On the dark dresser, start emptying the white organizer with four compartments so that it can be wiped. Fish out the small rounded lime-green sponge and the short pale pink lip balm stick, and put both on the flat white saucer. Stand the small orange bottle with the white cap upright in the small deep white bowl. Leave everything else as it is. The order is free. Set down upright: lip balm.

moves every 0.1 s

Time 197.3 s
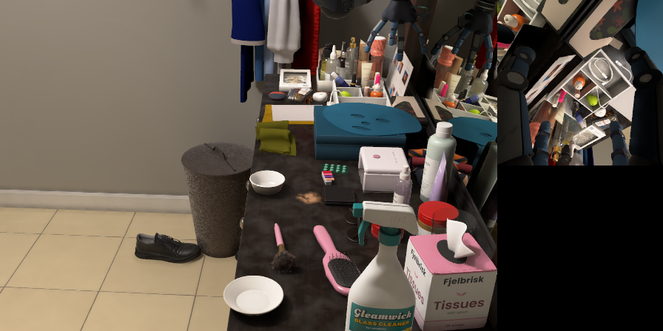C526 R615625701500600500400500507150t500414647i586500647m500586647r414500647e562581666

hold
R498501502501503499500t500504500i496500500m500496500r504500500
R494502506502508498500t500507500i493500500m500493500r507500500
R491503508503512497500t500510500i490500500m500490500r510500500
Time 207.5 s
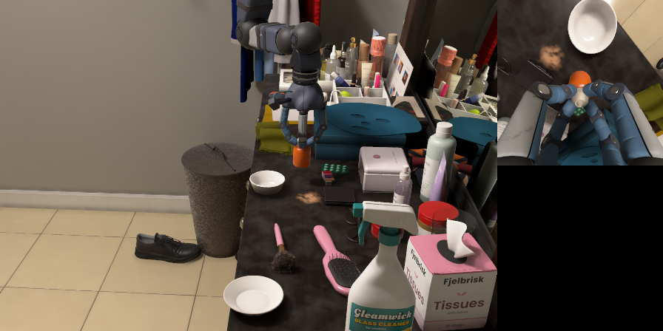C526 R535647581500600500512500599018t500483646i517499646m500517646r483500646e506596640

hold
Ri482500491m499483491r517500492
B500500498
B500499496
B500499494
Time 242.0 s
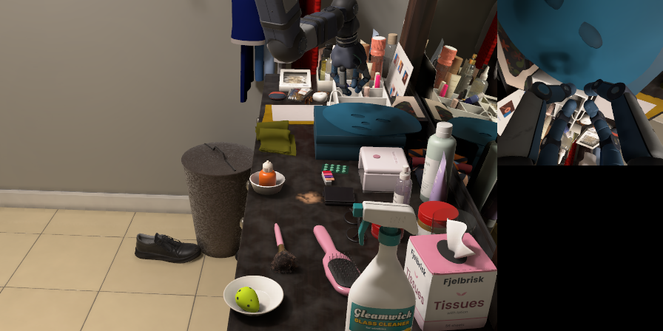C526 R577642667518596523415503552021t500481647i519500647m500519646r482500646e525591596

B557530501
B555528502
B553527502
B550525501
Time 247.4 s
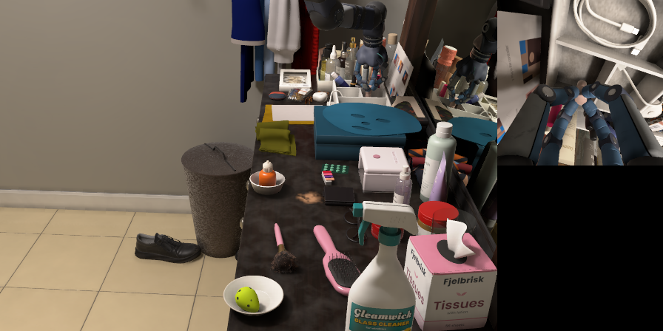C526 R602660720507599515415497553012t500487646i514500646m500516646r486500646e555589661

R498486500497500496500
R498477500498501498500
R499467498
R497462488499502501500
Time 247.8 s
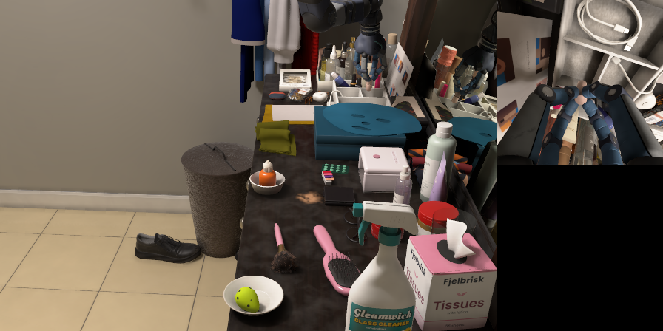C526 R601652719511599512416502554012t500487646i514500646m500516646r486500646e550590661

R494463476498502502500
R491476463497501503500
R490490453495501503500
R488498449495501503500
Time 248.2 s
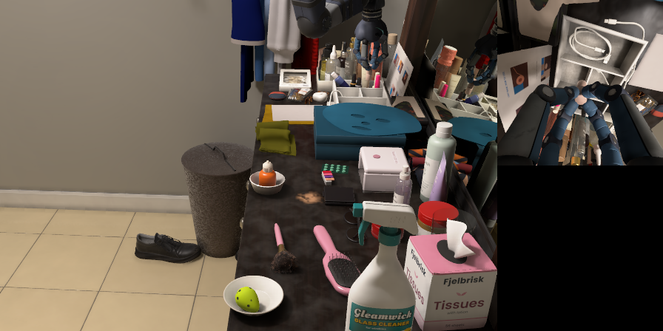C526 R597639704507599508417502556012t500487646i514500646m500516646r486500646e546593654

R488500448495500503500
R488501448
R489501451498500501500
R490501460
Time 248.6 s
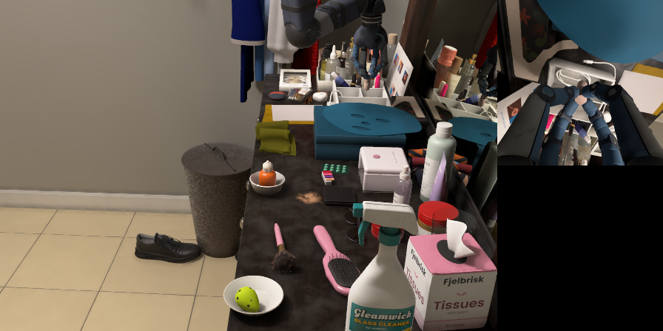C526 R592639681504600504417501556012t500487646i514500646m500516646r486500646e537596643

R493501472
R496500485
hold
hold
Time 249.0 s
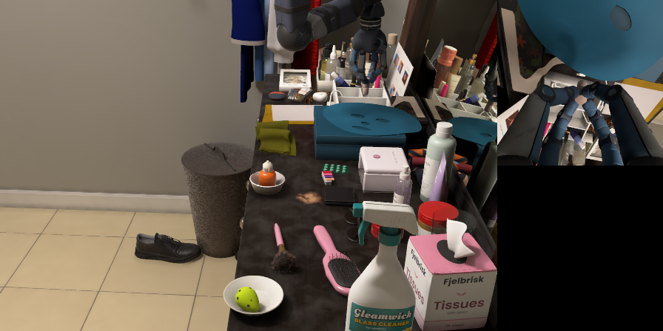C526 R590639674504600504417502556012t500487646i514500646m500516646r486500646e532597639

R500501500499500500500
hold
hold
hold
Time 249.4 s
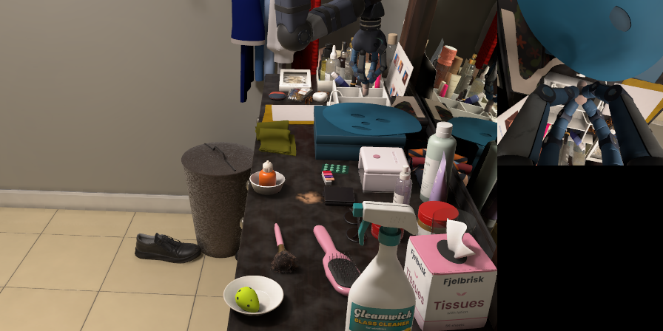C526 R590639674504600503417502556012t500487646i514500646m500516646r486500646e532597639

B497499500
B493497500
B488495500
B484493500
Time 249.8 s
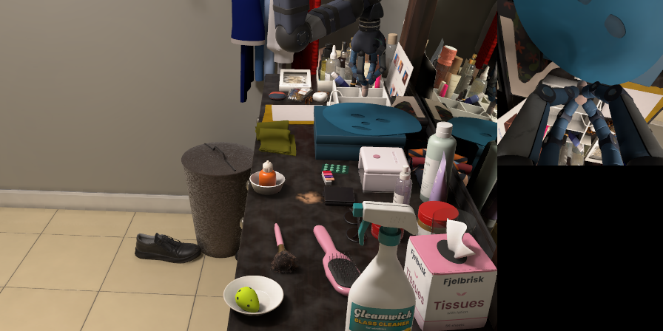C526 R589639671504600503417502556012t500487646i514500646m500516646r486500646e531597636

B479491500
B474489500
B470487501
B466485501
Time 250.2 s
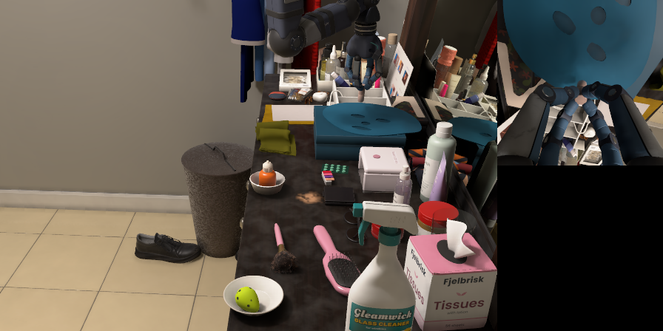C526 R584639660504600503417502556012t500487646i514500646m500516646r486500646e527597625

B461483500
B457482500
B454480500
B451479500
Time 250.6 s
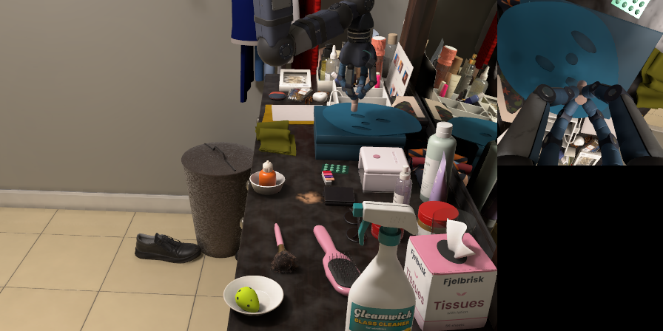C526 R576639641504600503417502556012t500487646i514500646m500516646r486500646e519597606

B448478501
R500500500 B445476501
B443475501
B440474500
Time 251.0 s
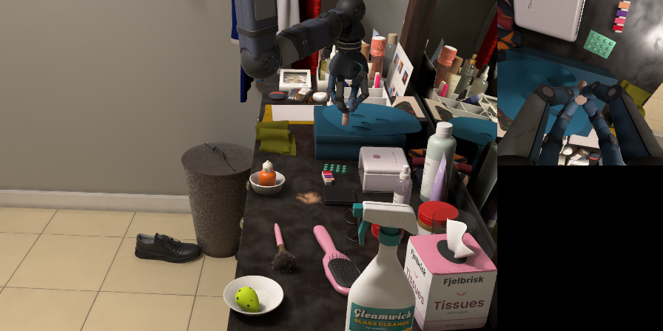C526 R565639613504600503417502555012t500487646i514500646m500516646r486500646e509597582

Rr512501494 B438473500
B436473501
B435472501
B434472500
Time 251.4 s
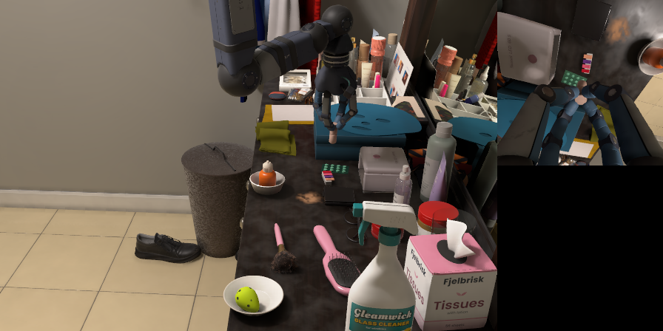C526 R555639588504600503417502555012t500487646i514500646m500516646r486500646e498597553

B434472500
B434471501
B434471501
B434472501
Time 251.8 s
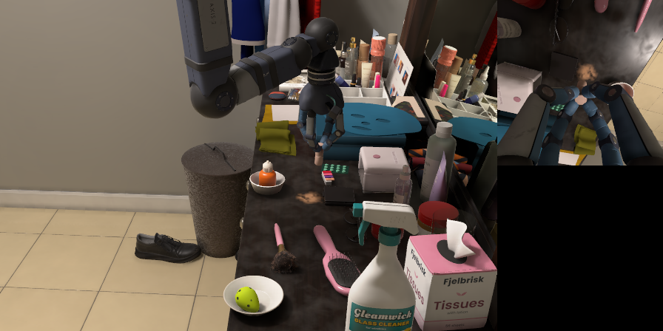C526 R542639554504600503417502555012t500487646i514500646m500516646r486500646e486597523

B435472500
B436472500
B437473501
B439474501
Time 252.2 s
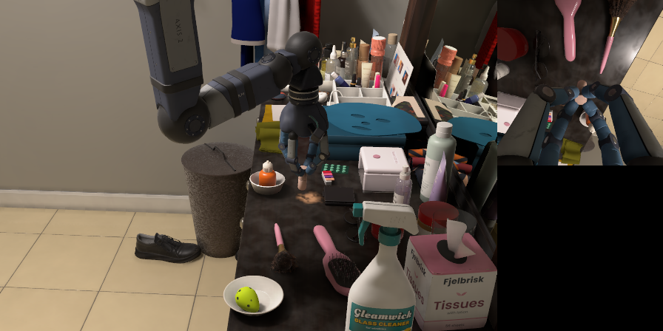C526 R531639529504600503417502555012t500487646i514500646m500516646r486500646e474597494

B441475500
B444476500
B447477501
B450478501
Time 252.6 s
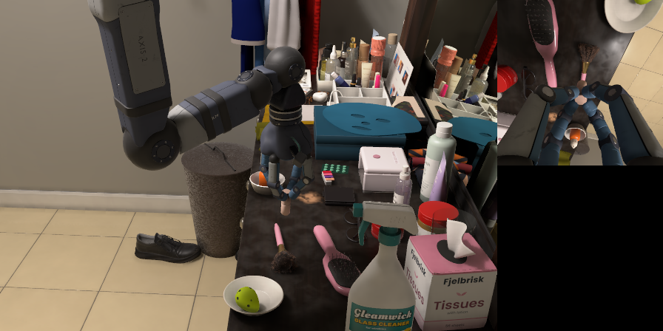C526 R520639500504600503416502555012t500487646i514500646m500516646r486500646e464597468

B453480500
B456481500
B460483500
B464484501
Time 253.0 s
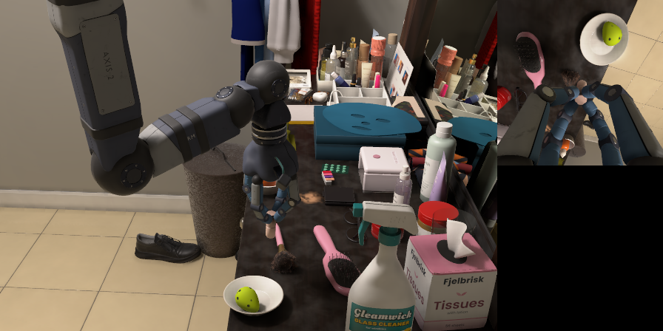C526 R513639481504600503416502555012t500487646i514500646m500516646r486500646e456597448

B468486501
B472488500
B477491500
B482492500
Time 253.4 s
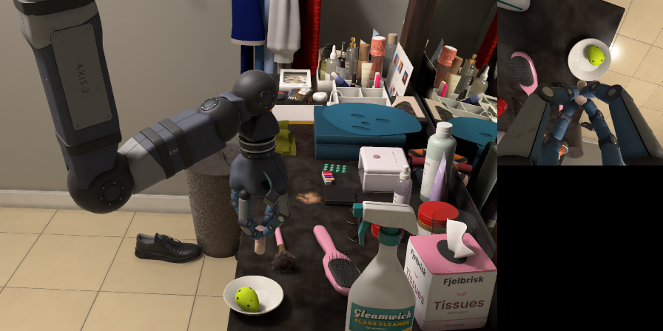C526 R508639470504600503416502555012t500487646i514500646m500516646r486500646e451597435

B487494500
B491496500
hold
hold
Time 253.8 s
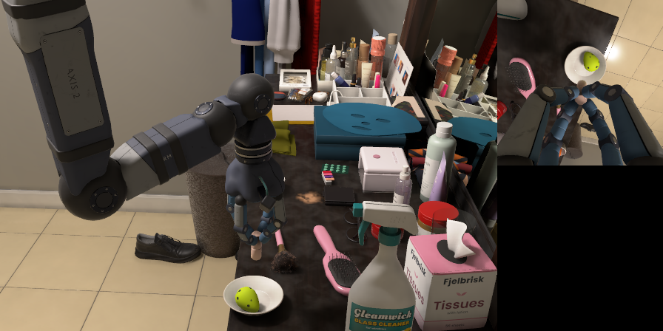C526 R507639466504600503416502555012t500487646i514500646m500516646r486500646e450597430

hold
hold
R503513502499500501500
R505527504498500503500
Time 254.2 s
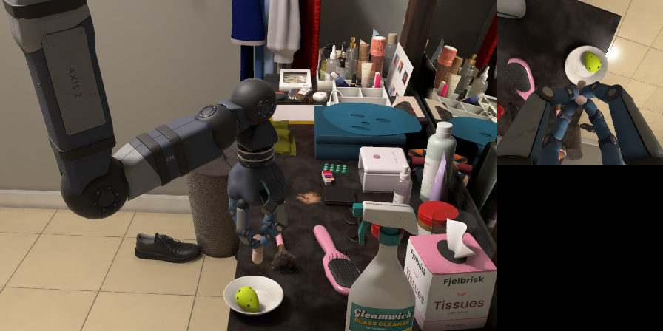C526 R508643467503600502416502555012t500487646i514500646m500516646r486500646e450596431

R505535504498500503500
R505538503499500502500
R503533502
R501524500500500500500
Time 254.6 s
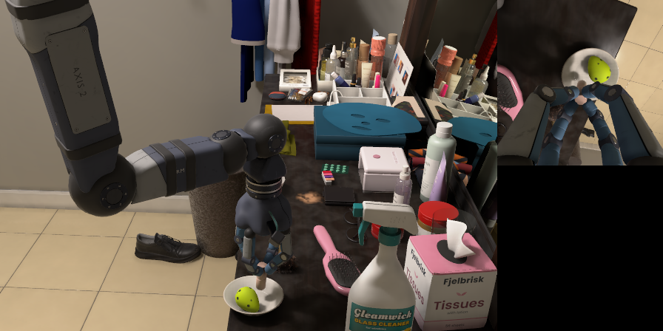C526 R509658468500600500416500555012t500487646i514500646m500516646r486500646e452596432

R499515499
R500509500
hold
R500501500
